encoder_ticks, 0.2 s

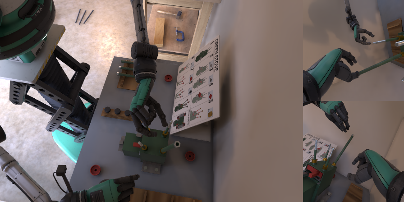R joints -12 20 29 91 109 -55 -74, 444 -367 229, 58 49 -64, 68 14 72, 20, tips 15 23 124, 15 71 125, 7 43 74, -10 40 66, -21 39 60. L joints 81 10 -97 81 108 -11 -103, 504 -240 370, 72 -55 -41, 61 79 0, 28, tips 15 -25 125, 23 -68 125, 6 -68 125, -10 -41 66, -21 -39 60. Torso joints 375. Base. Camera 511 -445 883, -7 49 -87, 99 17 2
1908,2274,2377,3087,3290,1419,1207,20,15,23,124,15,71,125,7,43,74,-10,40,66,-21,39,60,2974,2166,947,2971,3277,1925,882,28,15,-25,125,23,-68,125,6,-68,125,-10,-41,66,-21,-39,60,375,0,0,2048

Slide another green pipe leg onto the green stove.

1908,2274,2376,3086,3291,1419,1205,20,15,23,124,15,71,125,6,44,74,-10,40,66,-21,39,60,2907,2179,1032,2963,3243,1851,883,28,15,-25,125,23,-68,125,6,-68,125,-10,-41,66,-21,-39,60,376,0,0,2048
